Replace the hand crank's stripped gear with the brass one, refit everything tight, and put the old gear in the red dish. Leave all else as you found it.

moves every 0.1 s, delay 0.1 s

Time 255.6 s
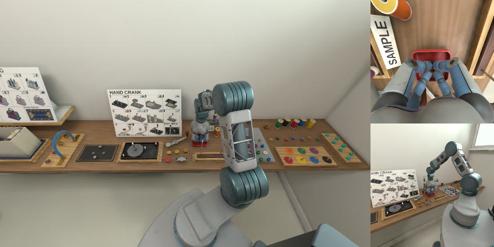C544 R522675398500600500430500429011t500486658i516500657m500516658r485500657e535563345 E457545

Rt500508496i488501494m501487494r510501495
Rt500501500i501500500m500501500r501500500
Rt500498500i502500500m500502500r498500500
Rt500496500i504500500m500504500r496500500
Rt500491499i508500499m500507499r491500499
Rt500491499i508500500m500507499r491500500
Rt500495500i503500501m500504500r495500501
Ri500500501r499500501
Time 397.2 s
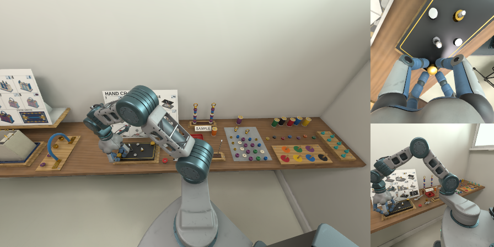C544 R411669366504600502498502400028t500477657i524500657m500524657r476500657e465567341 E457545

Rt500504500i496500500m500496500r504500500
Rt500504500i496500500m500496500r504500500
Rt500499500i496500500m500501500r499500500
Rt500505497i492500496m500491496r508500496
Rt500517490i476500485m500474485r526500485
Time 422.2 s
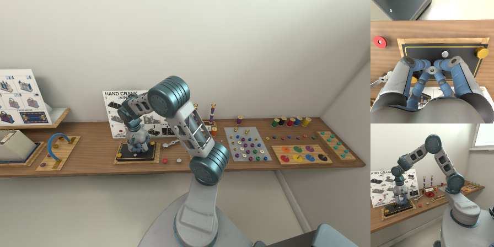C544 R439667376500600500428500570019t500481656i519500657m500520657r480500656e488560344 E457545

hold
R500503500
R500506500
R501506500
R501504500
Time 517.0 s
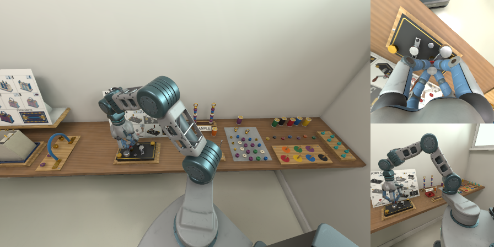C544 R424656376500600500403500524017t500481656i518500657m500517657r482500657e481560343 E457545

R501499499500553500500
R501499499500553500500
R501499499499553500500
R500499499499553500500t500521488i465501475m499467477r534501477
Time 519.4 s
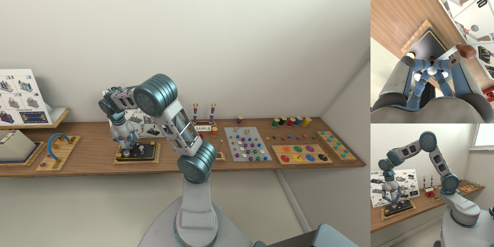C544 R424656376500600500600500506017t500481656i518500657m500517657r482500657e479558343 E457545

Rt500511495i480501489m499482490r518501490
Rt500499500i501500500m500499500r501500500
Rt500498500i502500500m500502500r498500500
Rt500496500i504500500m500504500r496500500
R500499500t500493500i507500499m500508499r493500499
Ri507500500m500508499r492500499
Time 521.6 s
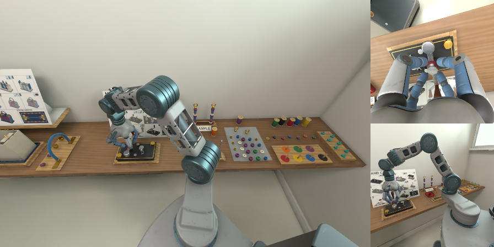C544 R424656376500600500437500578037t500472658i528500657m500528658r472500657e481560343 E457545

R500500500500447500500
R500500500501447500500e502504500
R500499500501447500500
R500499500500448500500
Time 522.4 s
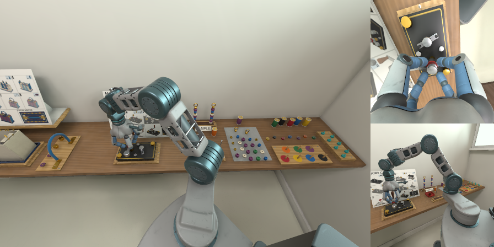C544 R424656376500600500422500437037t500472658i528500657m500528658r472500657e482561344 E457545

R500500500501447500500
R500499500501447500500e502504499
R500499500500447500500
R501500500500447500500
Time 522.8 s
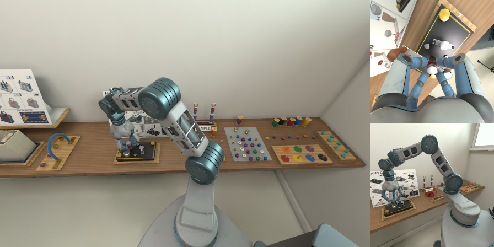C544 R424656376500600500490500401037t500472658i528500657m500528658r472500657e482562343 E457545

R500500500500447500500
R500500499500447500500
R500500500500459500500
R500500500500480500500
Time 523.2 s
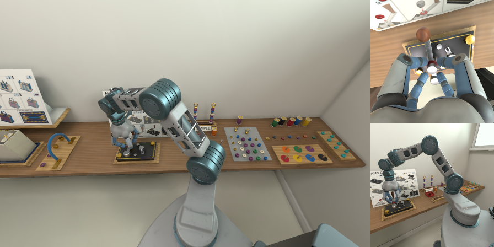C544 R424656376500600500563500423037t500472658i528500657m500528658r472500657e482562344 E457545

hold
hold
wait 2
R500501500
hold
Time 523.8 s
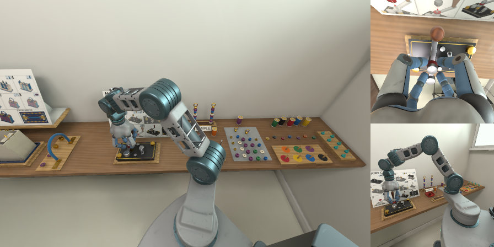C544 R424656376500600500576500435037t500472658i528500657m500528658r472500657e482562344 E457545

hold
hold
Rt500506499i496500500m500494499r504500500
Rt500506499
Rt500505500i496500500m500494500r504500500
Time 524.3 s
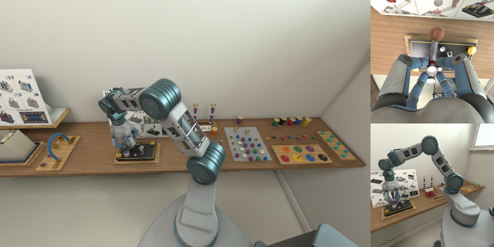C544 R424656376500600500576500435031t500476657i526500657m500525658r474500657e482562344 E457545

Rt500504500i496500500m500495500r504500500
Rt500504500i496500500m500495500r504500500
Rt500499500i496500500m500495500r504500500
Rt500499500i496500500m500500499r504500500
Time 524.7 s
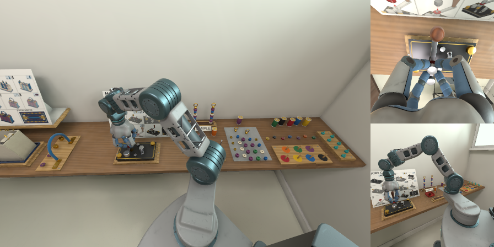C544 R424656376500600500576500435022t500479658i521500657m500520658r479500657e482562344 E457545

Ri495500500m500500499r505500500
Rt500505498i493500497m500491496r507500497
Rt500515493i480500489m500477489r520500489
Rt500522488i468500479m500466479r531500479
Rt500523486i466500476m500465476r534500476
R500499500500511500500t500522487i467500477r533500477
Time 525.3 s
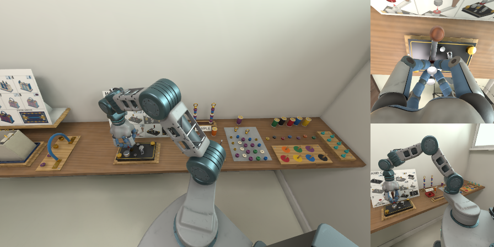C544 R424656376500600500576500435018t500481657i519500657m500518657r482500657e482562344 E457545

R500499500500532500500
R500499500501548500500e501501499
R500499500501553500500
R500499500500553500500
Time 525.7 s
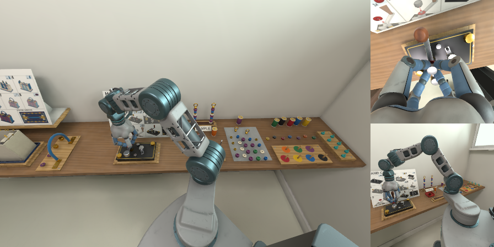C544 R424656376500600500544500410017t500481656i518500657m500518657r482500657e482562343 E457545

R500499500500553500500
R500499500500553500500
R500499500500553500500
R500499500500553500500
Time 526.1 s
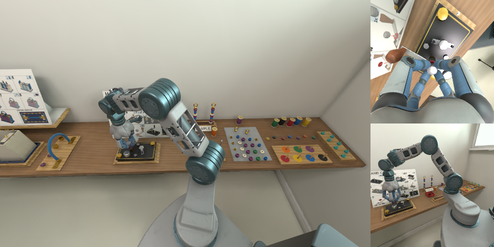C544 R424657376500600500477500403017t500481656i518500657m500518657r482500657e482562344 E457545

R501499500500553500500e501501500
R501499500500553500500
R501499500500553500500
R501499500500553499500
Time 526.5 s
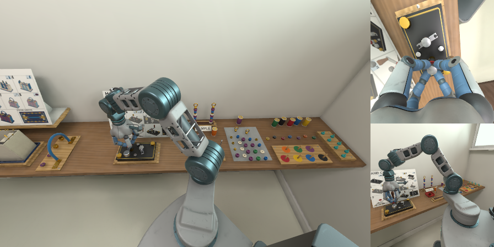C544 R424656376500600500415500448017t500481656i518500657m500518657r482500657e482561343 E457545

R501499500500553499500
R501499500500553500500
R501499500500553500500
R501499500500553500500m500465476e500500500
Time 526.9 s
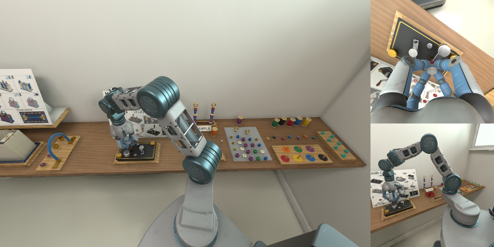C544 R424656376500600500406500533017t500481656i518500657m500518657r482500657e481560343 E457545

R500499500500553500500
R501499499500553500500
R500499499499553500500
R500499499499553500500
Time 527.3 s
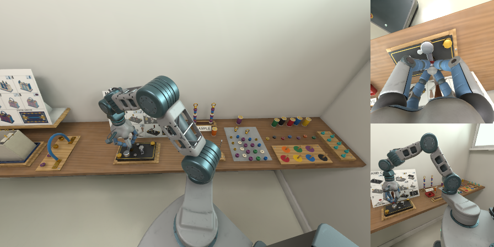C544 R424656376500600501457499590017t500481656i518500657m500518657r482500657e481560343 E457545

R500499499500553500500
R500499499500553500500e500500500
R500499500500553500500
R500499500500553500500m500464475r532500478
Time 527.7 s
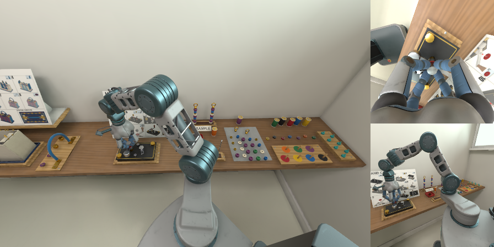C544 R424657376500600500534500594017t500481656i518500657m500518657r482500657e480559343 E457545

R500499500500553500500
R500499500500553501500
R500499500500553501500
R500499500500541500500
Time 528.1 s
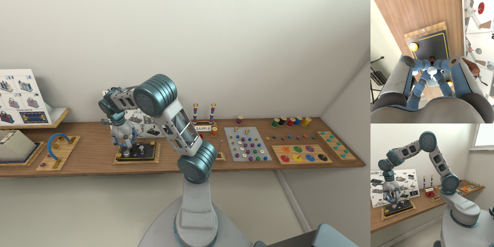C544 R424657376500600500591500543017t500481656i518500657m500517657r482500657e479558343 E457545

R500499500500520500500
hold
hold
R500499500500500500500
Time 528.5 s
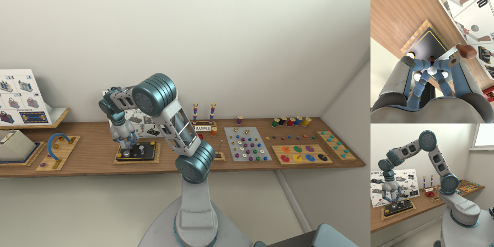C544 R424657376500600500600500506017t500481656i518500657m500517657r482500657e479558343 E457545

hold
Rt500511494i483500490m500480489r517500490
Rt500499500i501500500m500499500r501500500
Rt500498500i502500500m500502500r498500500
Rt500496500i504500500m500504500r496500500
Rt500494500i507500500m500508500r493500500
Rt500493501i507500500m500509500r493500500
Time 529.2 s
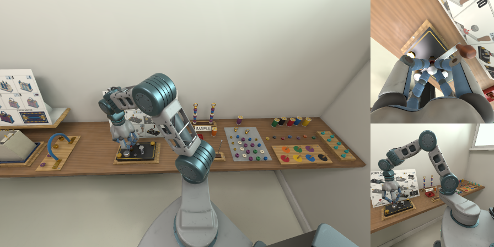C544 R424656376500600500600500506023t500478657i521500657m500521657r479500657e479558343 E457545

Rt500496501m500506500
Ri502500500m500502500r498500500
R500500500500488500500e503503501
R500500500500468500500
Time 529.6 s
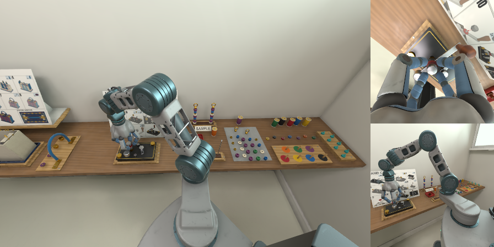C544 R424656376500600500600500506037t500472657i528500657m500528657r472500657e479558343 E457545

R501500500500453500500
R499500500500447500500
R500500500500447500500
R500500500500447500500
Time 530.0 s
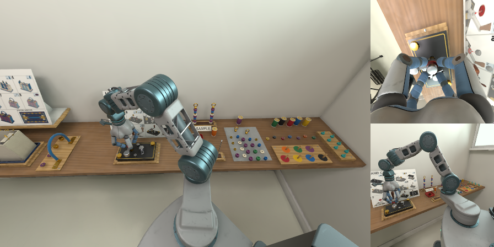C544 R424656376500600500578500562037t500472657i528500657m500528657r472500657e480559343 E457545

R500500499500447500500
R500500499500447500500e503504501
R500500500500447500500
R500500501500447500500
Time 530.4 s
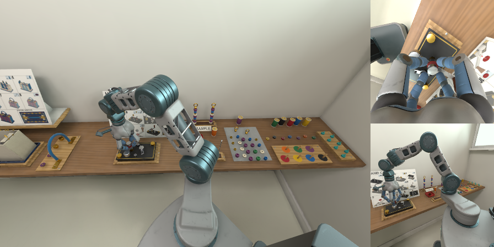C544 R424657376500600500511500599037t500472657i528500657m500528657r472500657e481559343 E457545

R499500500500447500500
R500500500500447500500
R501500500500448500500
R500500500500448499500
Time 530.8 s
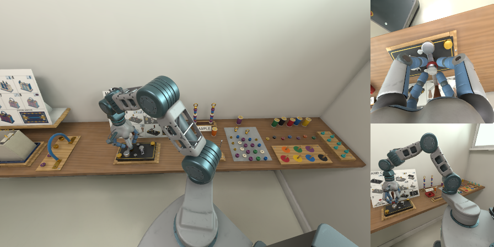C544 R424657376500600500445500584037t500472657i528500657m500528657r472500657e481560343 E457545

R499500500500447499500e501504500
R500500500500447500500
R501500500500447500500
R500500500500447500500
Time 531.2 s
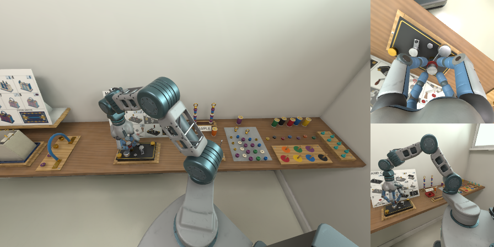C544 R424656376500600500401500511037t500472657i528500657m500528657r472500657e481561344 E457545

R499500500500447500500
R500500500500447500500
R500500500500447500500
R500500500501447500500e502503499
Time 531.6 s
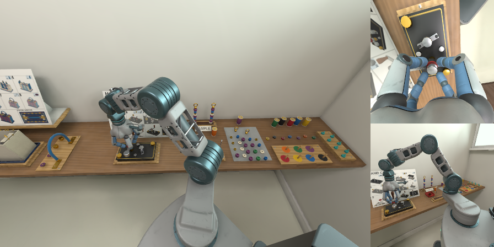C544 R424657376500600499422500437037t500472657i528500657m500528657r472500657e481561344 E457545

R500499500501447500500
R501499500500447500500
R500500500500447500500
R500501500500448500500
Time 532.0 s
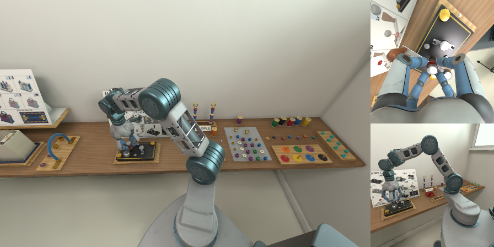C544 R424656376500600500490500400037t500472657i528500657m500528657r472500657e482562344 E457545

R500500499500448500500
R500500500500447500500e502504500
R500500500500458500500
R500500500500480500500
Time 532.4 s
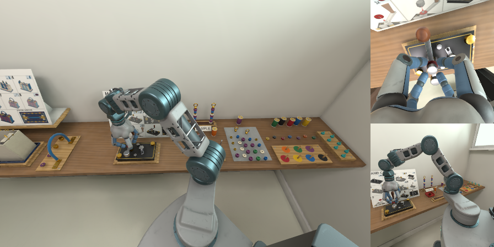C544 R424656376500600500563500423037t500472657i528500657m500528657r472500657e482563344 E457545

hold
hold
hold
R501499500500500500500t500505500i496500500m500495500r504500500
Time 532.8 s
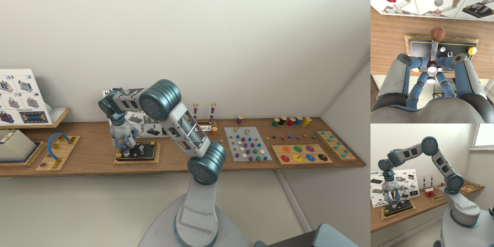C544 R424656376500600500576500435037t500472657i528500657m500528657r472500657e482563344 E457545

hold
R500500500t500505500i496500500m500495500r505500500
Rt500505500i496500500m500495500r505500500
Rt500505500i496500500m500495500r505500500
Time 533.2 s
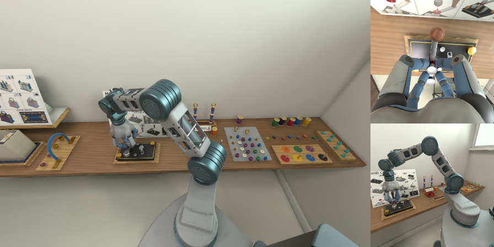C544 R424656376500600500576500435026t500477658i524500657m500523658r477500657e482563344 E457545

Rt500505500i496500500m500495500r505500500
Rt500500499i496500500m500499500r505500500
Rt500500499i498500500r499500500
Rt500511495i487500494m500485493r514500493
Rt500520490i475500485m500472484r527500484
Rt500525485i466500476m500463475r536500475
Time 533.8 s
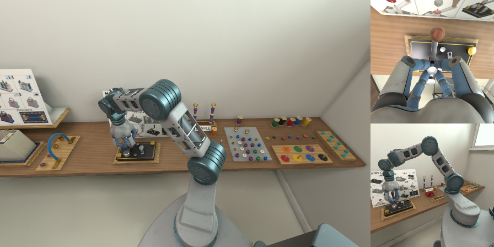C544 R424656376500600500576500435020t500481657i520500657m500520658r480500658e482563344 E457545

Rt500524486i467500477m500464475r535500476
R500499500500512500500
R500499500500532500500
R500499500500547500500
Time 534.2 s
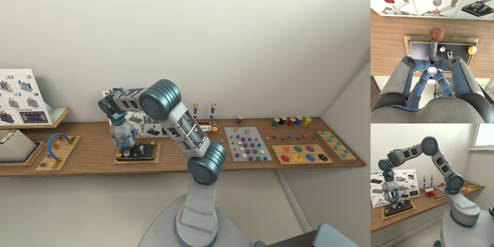C544 R424656376500600500572500430017t500482657i518500656m500518657r482500657e482563344 E457545

R500499500501553500500
R500499500501553500500
R500499500500553500500
R500499500500553500500e501501500
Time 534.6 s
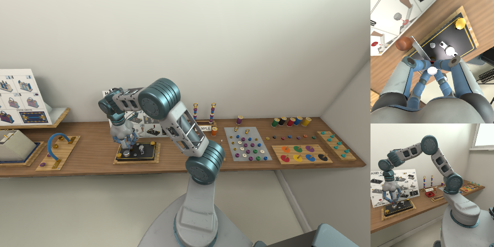C544 R424656376500600500516500401017t500482657i518500657m500518657r482500657e481562343 E457545

R500499500500553500500
R500499500500553500500
R500499500500553500500
R500499500500553500500
